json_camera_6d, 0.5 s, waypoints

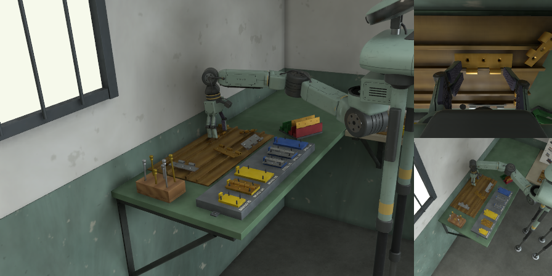R 51 -30 1965, 15 93 33, 56 -35 75, 84. Base. Camera 768, -6 -92 -38
{"arm": {"position": [0.051, -0.030, 1.965], "rotation": [-0.812, -0.069, 0.580, 0.564, -0.352, 0.747], "gripper": 0.084}, "base": [0.000, 0.000, 0.000]}

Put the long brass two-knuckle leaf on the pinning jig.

{"arm": {"position": [0.052, -0.024, 1.967], "rotation": [-0.811, -0.070, 0.581, 0.565, -0.352, 0.747], "gripper": 0.084}, "base": [0.000, 0.000, 0.000]}
